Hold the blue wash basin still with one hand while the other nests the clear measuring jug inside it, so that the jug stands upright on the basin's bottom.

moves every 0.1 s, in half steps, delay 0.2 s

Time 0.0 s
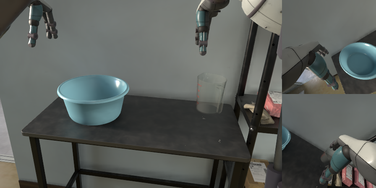C525 R551547456500600500516500599119t521486652i530630654m506630655e646537388 L415548470501600500484500401119t521513652i530370654m506370654e403547346

hold
R503506503502504501500t500503501i500497501m500496500 L503506497501502498500t500497501i500503501m500504500
R506514508505508504500t500507501i500493501m500493500 L507514492501504496500t500493501i500507501m500507500
R511526517510514508500t500510501i500490501m500490500 L513526488502506494500t500490501i500510501m500510500
R515534522513520511500t500511501i500489500m500489500 L519534483503510492500t500489500i500511500m500511500
R520542526514524513500t500510500i500490500m500489500 L525546477503512491500t500490500i500510500m500511500
R522546529516526514500t500511500i500490500m500489500 L526554473504514489500t500490500i500510500m500511500
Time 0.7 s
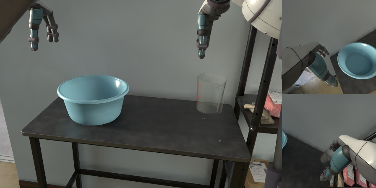C525 R553552459495600506525495597103t522496653i530619655m506620654e647541384 L418553468504600501480502402102t522503653i530381655m506380654e405551342

R522546529518528515500t500510500i500490500m500489500 L529560472502516488500t500489500i500510500m500511500
R520548528518528515500t500510500i500489500m500489500e502534463 L530560470503516486500t500488500i500511500m500511500
R519548530518528515500t500501500i500501500m500499500e502532465 L529558472505516487500t500499500i500499500m500501500
R521548531520528515500t500508500i500497500m500498500 L530560470505516487500t500492500i500504500m500502500
R519550530518528515500t500499500m500498500 L530560470503516486500t499500500i500501500m500502500
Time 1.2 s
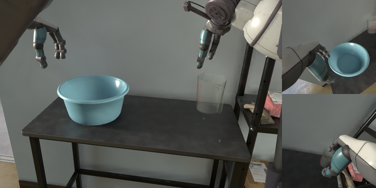C525 R558563468486596523549487586074t522510654i530604655m506605655e648550375 L425567461515599504467509406073t522489653i530396655m506395654e412560332

R519550530519528513500t500503500i500497500m500495500 L530560470503516486500t500496500m500505500
R517548529519528513500t500503500i500496500m500495500 L528558474503514486500t500498500i500504500m500505500
R517550529519526513500t500508500i500495500m500498500e482532473 L526556475502514488500t501490500i500506500m500502500e530526475
R518546527516526514500t501520498i500488499m500495499e483526477 L522546478503512491500t501479498i500513499m500505499
R517540525515524512500t500500499i500499500m500499500 L519540481503510492500t499500500i500501500m500501500
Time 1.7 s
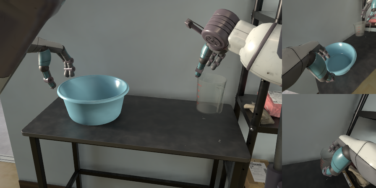C525 R563574475482590539568483571068t522514654i530602655m506601655e645557368 L433580454526596504458515411067t521486653i530398655m506399655e417565325

R512532519514518509500t500496500i500502500 L516532484501508492500t499506500
R507526515510514508500 L513526488500508494500
R506516508507510505500 L507516492
R502506505 L503506497501502498500
hold
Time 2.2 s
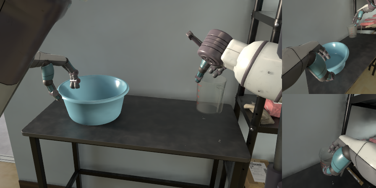C525 R566583481481583552581483557063t522517653i530600655m506600655e640563363 L437589450532595504451520415062t521483653i530401655m506400654e422569321

R500500500 L500500500
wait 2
R500502500t500502500i500498500m500498500 L500502500t501500500i500501500m500501500
R500506500501500498500t500505500i500495500m500495500 L500504500
R499510502501502496500 L501508503503500499500t500497500i500502500m500502500
R497510501503504497500t500505500i500495500m500495500 L501510503t500495500i500505500m500505500
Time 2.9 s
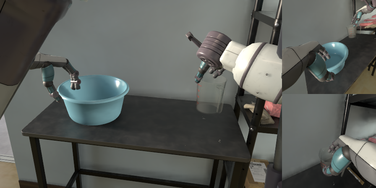C525 R566583482482583553581482556062t522517653i530599655m506599655e639564362 L438590450533594504451520415062t521483653i530401655m506401654e423569320

R497510501503504497500t500504500i500495500m500495500 L501512503503498499500t500495500i500505500m500505500
R497512501504502495500t500504500i500495500m500495500 L499510502503498499500t500496500i500506500m500505500
R497512501504502495500t500504500i500494500m500495500 L499510502503498499500t500496500i500506500m500505500
R498514499503504497500t500504500i500494500m500495500 L501510503503500499500t500496500i500506500m500505500
R500512500503504497500t500504500i500494500m500495500e495502502 L501512503503500499500t500496500i500506500m500505500
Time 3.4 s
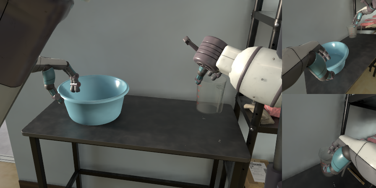C525 R566586482486582556582478553047t522524653i530591655m506591654e637565362 L438592451534594506452523415051t521478653i530407655m506407654e425571320

R499512502503504497500t499504500i500494500m500495500e497500503 L501512503503500497500t500496500i500506500m500505500
R499510502504504495500t499505500i500494500m500495500 L501512503503498497500t500496500i500506500m500505500
R498512499t500505500i500494500m500495500 L501510503t500496500i500506500m500505500
R498514499504502495500t500505500i500494500m500495500 L502510501503498499500t500496500i500506500m500505500
R500510500504502495500t500505500i500494500m500495500 L502510501t500496500i500507500m500505500
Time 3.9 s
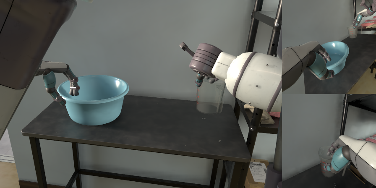C525 R566589482491581558583473550032t521530654i530582655m506583654e635566362 L438595451536593509453526415037t522473653i530416655m506414654e427572319

R498512499503504497500t500505500i500494500m500495500 L502512501503500499500t500495500i500507500m500505500
R500510500503504497500t500505500i500494500m500495500 L501510503503500499500t500495500i500507500m500505500
R499514502503504497500t500506500i500494500m500495500 L501510503503500499500t500495500i500507500m500505500
R501512503t500506500i500494500m500495500 L501510503503498499500t499495500i500507500m500505500
R500512500t500506500i500494500m500495500 L503512503503498499500t499495500i500507499m500505500
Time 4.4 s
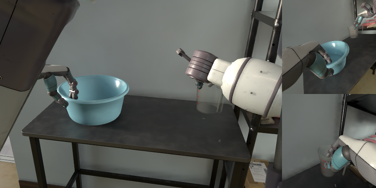C525 R566592482495579561583469547017t522537654i530573655m506576655e633567362 L438598452537592511454528416022t522466653i530426655m506422655e429573319

R501512498t500506500i500494500m500495500 L503512503t500495500i500506499m500505500
R502510501t500506500m500495500 L501510503t500495500m500505500
Rt500506500m500499500 L501510503t500495500m500505500
R500504500t500504498i500495498m500499499 L501510503t500495500i501500500m500505500
Rt501511496i500490496m500497498 Lt500494500m500505500
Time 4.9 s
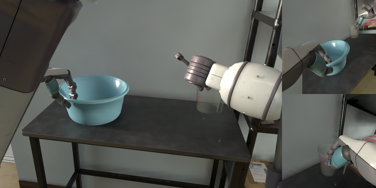C525 R566595483496579561583469546002t522545654i530566656m506569655e632568361 L439600453537592512455529416007t521459653i530435655m506430655e431574319

Rt501517493i499486494m500494497 Lt500495499i500504499m500501499
Rt501518493i499486494m500494497 Lt501489496i499509496m500503497
Rt501518494 Lt502483493i499514494m500505496
Lt502483494
Li499513495m500506498
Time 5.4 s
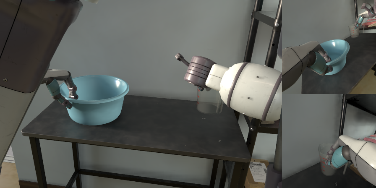C525 R566595483496579561583469546000t522546653i529564655m506568654e632568361 L439601453537592512455529416001t522455653i530435654m506432654e431574319

hold
hold
R500480500e506492508
R492456499e503490516
R466434499501498498500e487490525
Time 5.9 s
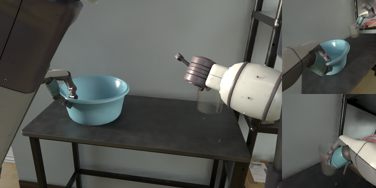C525 R566595483496579561583469546000t522546653i529564655m506568654e632568361 L439601453537592512455530416000t521455652i530436654m505433654e431574319

R437432493501494498500e469492529
R415432489500484500500e469490529
R407436488500476500500e477488528
R408440489500470500500e484486528
R408442489500468500500e486486529
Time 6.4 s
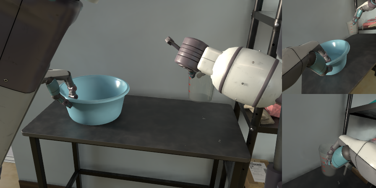C525 R550578481490579561578468554000t522546653i529564655m506567654e628565368 L439601453537592513455530416000t521455652i529436654m505433654e431574319

R407442488500468500500e483482530
R403448487500468500500e479482531
R398452488502468501500e474482531
R398460488502468501500e470484530
R396470487500468500500e467486529
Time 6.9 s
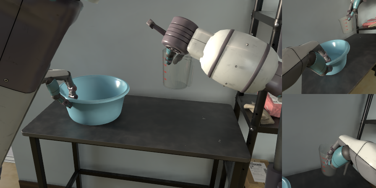C525 R525564478474579556560468573000t522546653i529564655m506567654e622560376 L439601453537592513455530416000t521455652i529436654m505433654e431574319

R394472488500468500500e464484530
R392480488499468502500e463484527
R391486490501468503500e461484527
R390492487501468503500e460484524
R392498488500468500500e458484523
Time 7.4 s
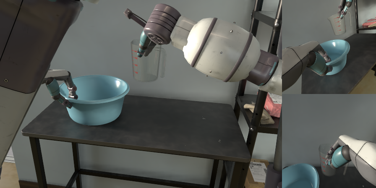C525 R497557474460579547538468587000t522546653i529564655m506567654e612556384 L439601453537592513455530416000t521455652i529436654m505433654e431574319

R389498489500468500500e455480525
R391502490500468500500e453480524
R398504490501470503500e456480523
R408502491501472503500e465466532
R426502493499478502500e479450541
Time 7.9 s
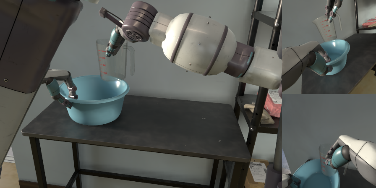C525 R471557471450579535515468593000t522546653i529564655m506567653e602552389 L439601453537592512455530416000t521455652i529436654m505433654e431574319

R448498497499484502500e491446544
R473500497e499466527
R492502499500496500500
hold
Rm500497499
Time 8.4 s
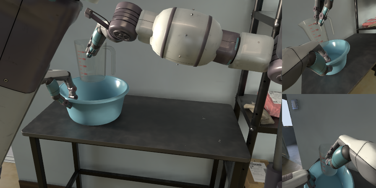C525 R456558469445579528502468595000t522546653i529564655m506567653e596542398 L439601453537592512455530416000t521455652i529436654m505433654e431574319

hold
hold
R502500501
hold
R502500501
R501500503502500501500
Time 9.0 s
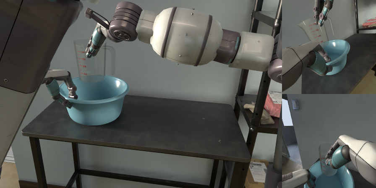C525 R456558469445579527502468595000t522547653i529564655m506568654e597542398 L439601453537592512455530416000t521455652i529436654m505433654e431574319

hold
R500500500
R499510497e501496503
R499530497e506488508
R501556498e511476517
R500580500e509482512
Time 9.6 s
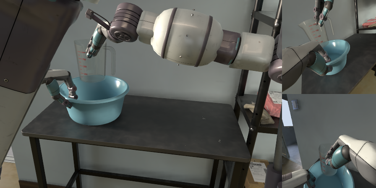C525 R456559469445579528502468595000t522547653i529564655m506568654e597542398 L439601453537592513455530416000t521455652i529436654m505433654e431574319

R502590501500500500500e499506496
R501592498e494528481
R499582497e492534476
R501568498e491530478
R501556498e492524480
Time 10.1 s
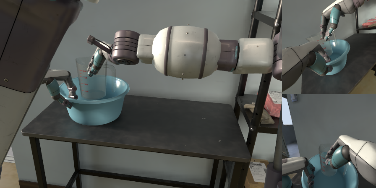C525 R456580469445579528502468595000t522547653i529564655m506568654e597543397 L439601453537592512455530416000t521455652i529436654m505433654e431574319

R502548501e493520485
R500536500e494516487
R502526501e494510492
R501514498
Rt500518493i500486494
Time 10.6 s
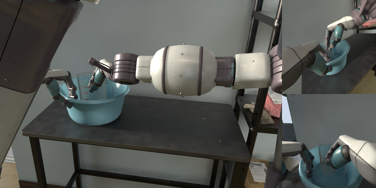C525 R456593469445579528502468595000t522547653i529564655m506568654e595548393 L439601453537592512455530416000t521455652i529436654m505433654e431574319

hold
hold
hold
R500500500
Lt501485495i500513495m501506497
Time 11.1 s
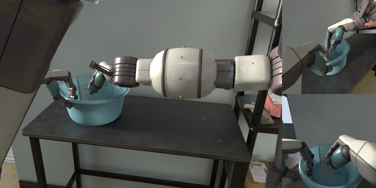C525 R456594469445578528502468595000t522547653i531564655m506568654e595548393 L439601453537592513455530416000t521455653i529436654m505433654e431574319

hold
hold
R500500500
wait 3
Rt500512496i498490496
Rt500504499i499497499m500499500
Rt500499500i501500500m500501500
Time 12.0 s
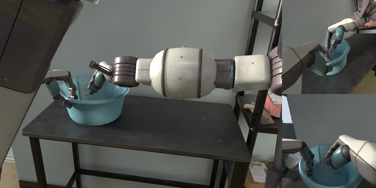C525 R456594469445579528502468595000t522547653i531564655m506568654e595548393 L439601453537592513455530416000t521455653i531436654m506433654e431574319

Ri501501500
Rt500499500m500501500
Rt500499500i500501500m500501500
Rt500497500i500503500m500504500
Rt500494500i500508499m500506500 Lt502484495i498514494
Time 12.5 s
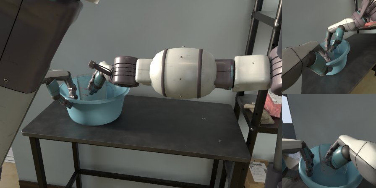C525 R456594469445579528502468595003t522545653i531567655m506569654e595548393 L439601453537592513455530416000t521455653i531436654m506433654e431574319

Ri499510499m500505500
Rt499497500i499507500
R500496500 Lt501489497i499510496m500504498
R500482500t500497500i500503500m500504500 Lt500497499i500503499m500501499
R502460501t500493500i500506500m500508500 Lt500501500i501500500m500499500
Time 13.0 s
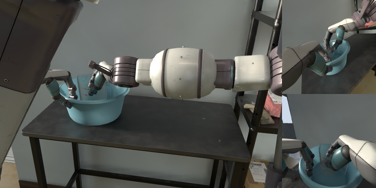C525 R456594469445579528502468595016t522539653i530576655m505575654e595548393 L439601453537592513455530416000t521455653i530436654m506433654e431574319

R505434498498500499500t500490500i500510500m500510500e516474520 Li501499500
R511414487t500489500i500511500m500511500e527466526 L499500497i500499500m500499500
R525408471t500489500i500511500m500511500e543470522 Lt500500499i500499500m500499500
R540418453500500500500t500488500i500511500m500512500e557480512 L498500495t500503500i500497500m500496500
R552428442t500488500i500511500m500512500e564486503 L498500495t500508500i500489500m500490500
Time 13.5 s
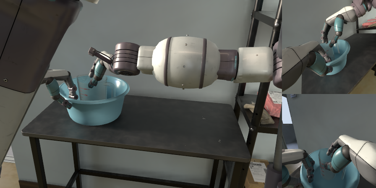C525 R458579467445579528502468595038t521528653i530587655m505587654e601542397 L439601453537592512455529416004t521457653i530434655m506431654e431574318

R553434440t500488500i500512500m500511500e563488501 L496496492t500511501i500482499m500486500
R545446450t500491500i500509500m500509500e551488501 L494482492t500512500i499482499m500487500
R532462463e536490500 L492464487t500512500i499486500m500489500
R517480481 L488440481t500512500i500490500m500490500
L480428472t500512500i500491500m500490500
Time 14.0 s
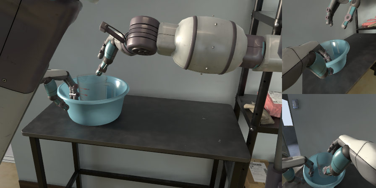C525 R470562454445578528502468595071t521512653i530604655m505604654e614540398 L438599451537592512455529416032t521469653i530416654m506417654e429573317

L470426458t500511500i500490500m500490500
L465432443t500507500m500493500
L457440434t500502500
L458448432
L465460443t500498500
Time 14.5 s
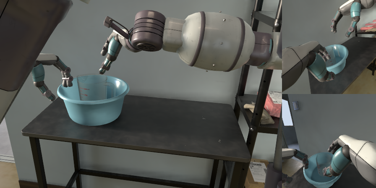C525 R471561452445579528502468595073t521511653i530604655m505605654e615539398 L431582441537592513455529416061t521484653i530402654m506403654e423568308

R500500500 L474472459
L486486480
hold
L500500500
hold
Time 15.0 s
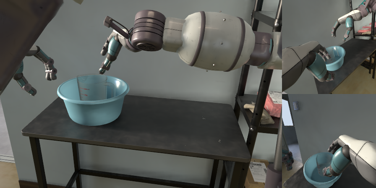C525 R471561452445579528502468595073t521511653i530604655m505605654e615539398 L424574430537592513455529416060t521482653i530402654m506402654e420566301

hold
hold
R500500500
hold
hold
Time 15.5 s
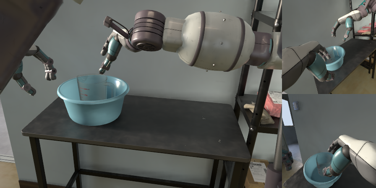C525 R471561452445579528502468595073t521511653i530604655m505605654e615539398 L424574430537592512455529416060t521482653i530402654m506402654e420566301

hold
hold
hold
hold
hold
